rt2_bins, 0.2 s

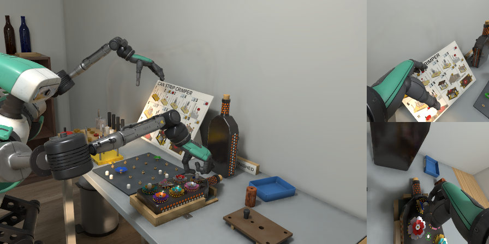R 715 -258 73, 0 0 -100, 96 -26 0, 5, tips 17 32 106, 18 62 108, 6 43 74, -10 40 66, -21 40 59. L 666 265 296, 20 -31 -93, -98 -4 -19, 96, tips 15 12 123, 21 -106 124, 4 -106 125, -13 -107 122, -28 -104 102. Base. Camera 354 -1146 555, 31 90 -30, 95 -31 4

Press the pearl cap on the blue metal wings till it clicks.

0 128 128 129 128 128 128 240 128 128 128 128 128 128 128 128 128 128 128 128 128 128 128 128 128 128 128 128 128 0 128 128 128 128 128 128 128 128 128 128 128 128 128 128 128 128 128 128
